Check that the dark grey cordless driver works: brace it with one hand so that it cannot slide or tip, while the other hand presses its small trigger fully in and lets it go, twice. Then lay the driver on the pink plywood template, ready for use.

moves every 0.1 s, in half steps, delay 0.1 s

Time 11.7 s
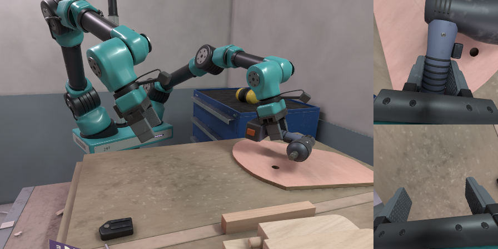C518 R477553399547588499498500400094 L576567436531593480435505424037

L522498512
L510496504
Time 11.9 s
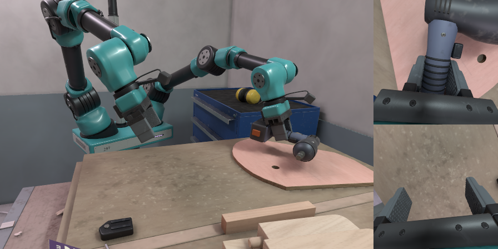C518 R477553399547588499498500400094 L580568438532593480437505423037

L501494501497498500500
hold
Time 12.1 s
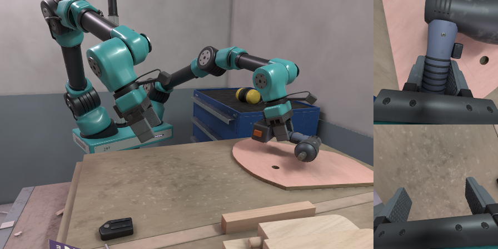C518 R477553399547588499498500400094 L581568438532593480437505423037

hold
hold
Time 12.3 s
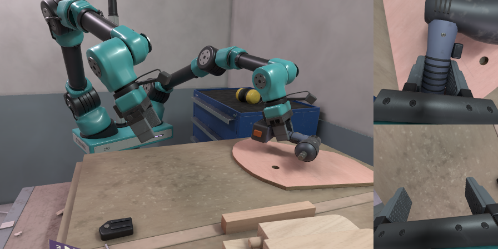C518 R477553399547588499498500400094 L581568439532593480437505422037

hold
L499496499
L499502499
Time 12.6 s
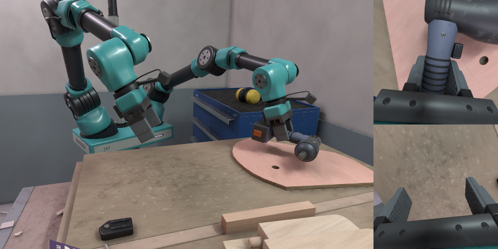C518 R477553399547588499498500400094 L581568438532593480437505422037

L500512500
L499518501
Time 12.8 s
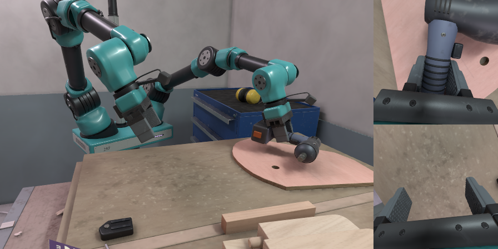C518 R477553399547588499498500400094 L581570438532593480437505422037

L499520501
L499520501
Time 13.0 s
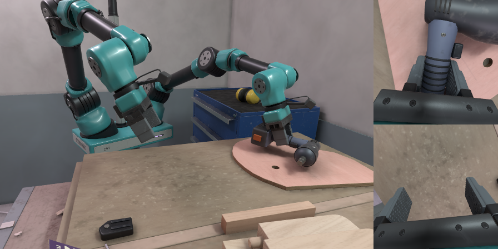C518 R477553399547588499498500400094 L581573438532593480437505422037

L500516500
L499512499
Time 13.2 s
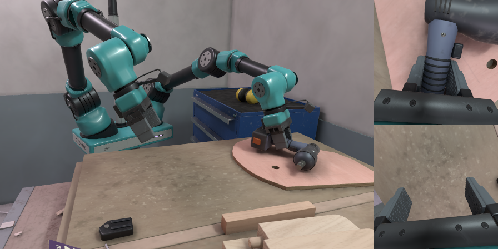C518 R477553399547588499498500400094 L581576438532592480437505422037

L499508501
L499506501
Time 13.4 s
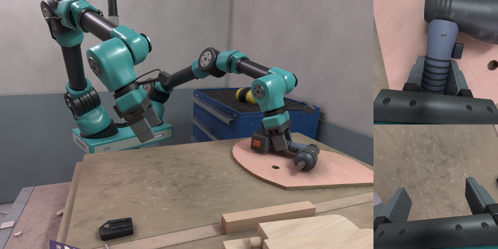C518 R477553399547588499498500400094 L581577438532592479437504422037

hold
L499500501
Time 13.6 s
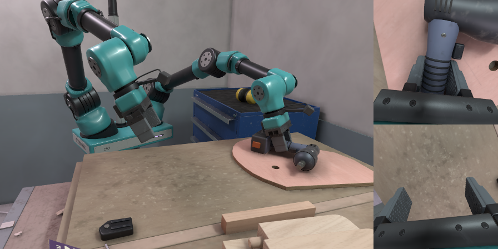C518 R477553399547588499498500400094 L581577438532592479437504422037

hold
hold
L499494501499500501500
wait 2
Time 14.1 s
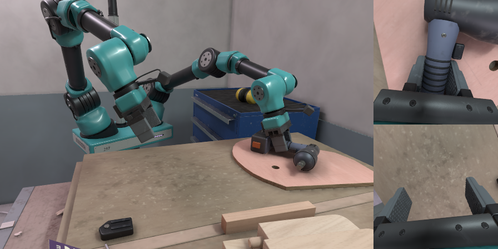C518 R477553399547588499498500400094 L581577438532592479437504422037

hold
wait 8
L500500500500500500521
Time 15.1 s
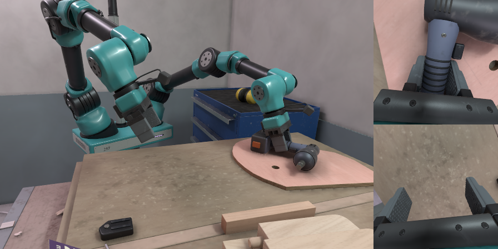C518 R477553399547588499498500400094 L581577438532592479437504422037

hold
hold
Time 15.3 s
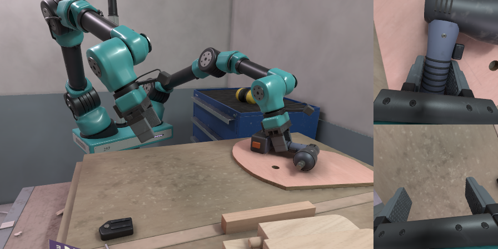C518 R477553399547588499498500400094 L581577438532592478437504422044

hold
hold
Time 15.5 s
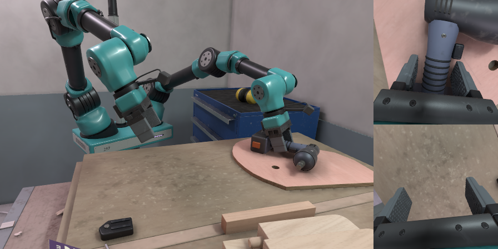C518 R477553399547588499498500400094 L581577438532592478437504422058

L500500500501500501500
L500496500503500500500
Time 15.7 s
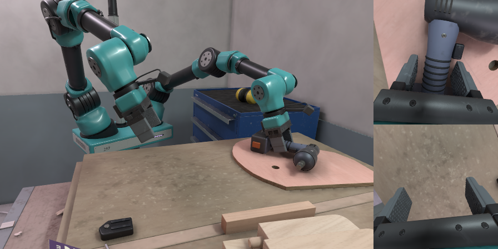C518 R477553399547588499498500400094 L581577438532592479437504422058

L500480500
L500464500
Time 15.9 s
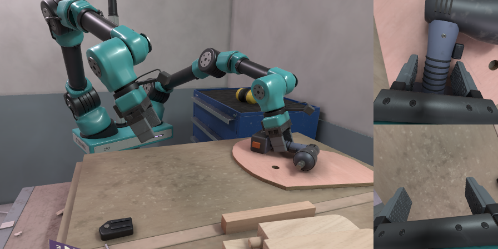C518 R477553399547588499498500400094 L581576438532593480437505423058

L494448506
L489442514
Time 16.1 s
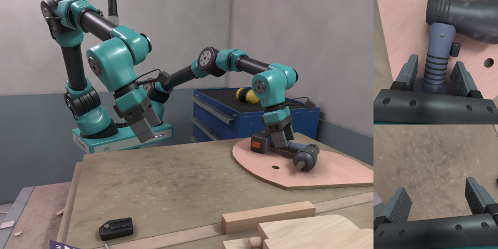C518 R477553399547588499498500400094 L581572439532593480437505422058

L480438530
L470442543
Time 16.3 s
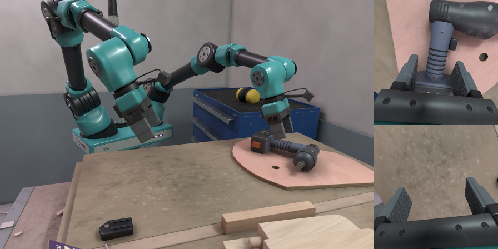C518 R477553399547588499498500400094 L579565441532592480437505422058

L460444556
L456450563501500501500
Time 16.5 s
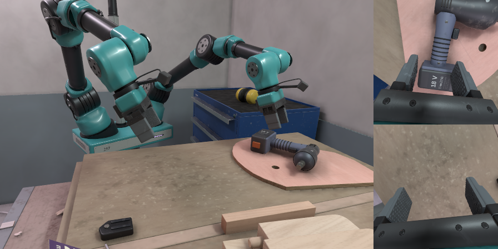C518 R477553399547588499498500400094 L575559446532592480437505423058

L456456561
L462464552
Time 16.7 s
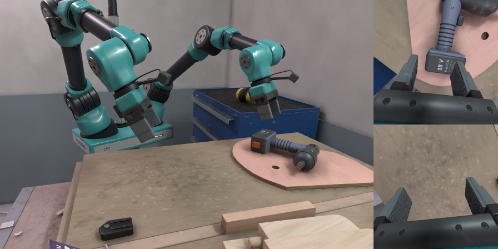C518 R477553399547588499498500400094 L570553453532592480437505423058

L473474538
L484484523
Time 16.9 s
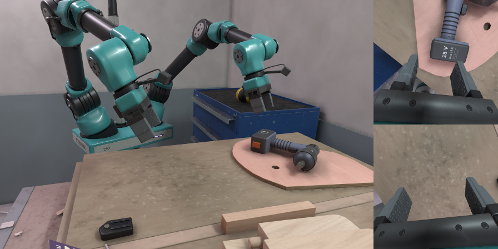C518 R477553399547588499498500400094 L566550459532592480437505423058

L492492512
hold
